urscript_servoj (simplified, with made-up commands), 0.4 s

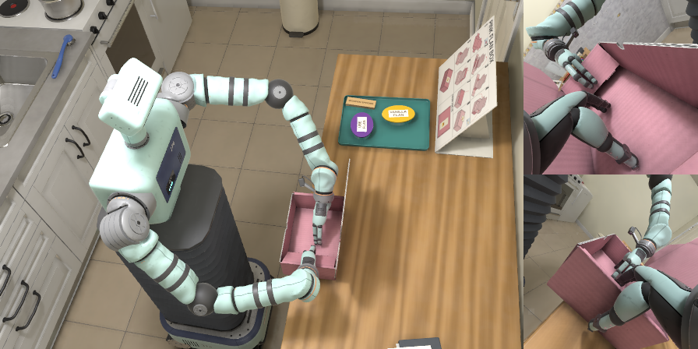R joints 34 19 -15 74 104 -101 -41, 477 -105 901, 0 21 -98, -3 98 21, 65, tips 13 3 106, 17 77 107, 3 82 106. L joints 80 33 -108 70 -42 33 96, 484 42 874, 0 -2 -100, -3 100 -2, 81, tips 13 10 104, 18 -89 104, 3 -90 106. Torso joints 340. Base. Camera 694 -820 2454, -23 54 -81, 97 21 -13
right: servoj([0.5925, 0.3354, -0.2552, 1.2903, 1.8205, -1.7648, -0.7101])
right: rq_move(51)
right: set_thumb([0.013, 0.003, 0.106])
right: set_index([0.017, 0.077, 0.107])
right: set_middle([0.003, 0.082, 0.106])
left: servoj([1.3927, 0.5743, -1.8812, 1.2291, -0.7366, 0.5760, 1.6766])
left: rq_move(0)
left: set_thumb([0.013, 0.010, 0.104])
left: set_index([0.018, -0.089, 0.104])
left: set_middle([0.003, -0.090, 0.106])
set_torso([0.340])
set_base([0.000, 0.000, 0.0000])

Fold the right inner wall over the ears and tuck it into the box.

right: servoj([0.6269, 0.3534, -0.3422, 1.3104, 1.6997, -1.7809, -0.6126])
right: rq_move(55)
right: set_index([0.017, 0.079, 0.106])
right: set_middle([0.003, 0.083, 0.106])
left: servoj([1.3973, 0.5537, -1.9032, 1.2080, -0.7440, 0.5850, 1.6889])
left: set_thumb([0.012, 0.012, 0.103])
left: set_index([0.017, -0.089, 0.104])
left: set_middle([0.003, -0.086, 0.107])
set_base([0.000, 0.000, -0.0001])
